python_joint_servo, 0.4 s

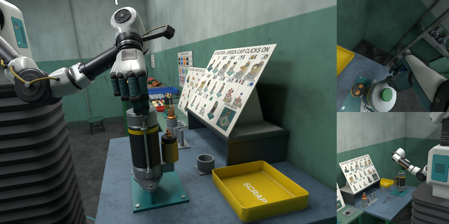R joints 36 21 80 -22 -111 77, 486 -489 253, 3 -2 -100, -13 -99 1, 16, tips 15 31 124, 24 62 125, 6 63 125, -10 41 66, -21 39 59. Torso joints 446. Base. Camera 460 -959 361, 17 95 -25, 98 -20 -7
arm.servo_j([0.622, 0.372, 1.392, -0.382, -1.930, 1.346])
arm.gripper.move(0.016)
arm.move_thumb(0.015, 0.031, 0.124)
arm.move_index(0.024, 0.062, 0.125)
arm.move_middle(0.006, 0.063, 0.125)
arm.move_ring(-0.010, 0.041, 0.066)
arm.move_little(-0.021, 0.039, 0.059)
torso.move(0.446)
base.move(0.000, 0.000, 0.000)

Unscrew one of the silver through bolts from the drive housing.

arm.servo_j([0.677, 0.346, 1.287, -0.431, -1.971, 1.459])
arm.move_middle(0.006, 0.062, 0.125)
arm.move_ring(-0.010, 0.041, 0.065)
arm.move_little(-0.021, 0.040, 0.060)
